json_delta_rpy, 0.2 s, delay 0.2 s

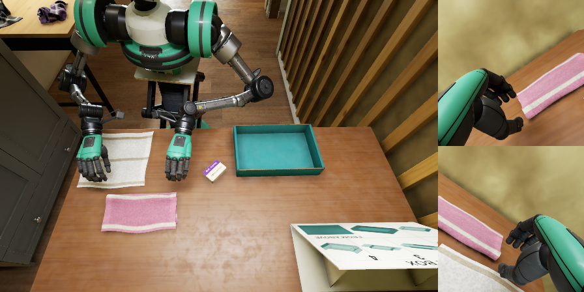R 558 -65 81, 45 22 -86, 84 22 49, 36, tips 15 21 124, 21 72 125, 4 72 125, -13 73 122, -27 75 109. L 522 168 86, 49 -7 -87, -87 -6 -48, 35, tips 15 -22 124, 21 -72 125, 4 -72 125, -13 -72 122, -28 -74 109. Base. Camera 833 375 774, -54 -8 -84, -15 99 0

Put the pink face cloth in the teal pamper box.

{"right": {"position": {"x": -3.1, "y": -5.4, "z": 1.4}, "rotation": {"roll": -0.3, "pitch": 1.0, "yaw": 0.0}, "grip": 0.39, "index": {"index_x": 0.1, "index_y": 1.5, "index_z": 0.0}}, "left": {"position": {"x": 5.1, "y": -3.3, "z": 0.8}, "rotation": {"roll": 0.8, "pitch": 1.1, "yaw": -3.2}, "grip": 0.41, "index": {"index_x": 0.0, "index_y": -1.7, "index_z": 0.0}}}
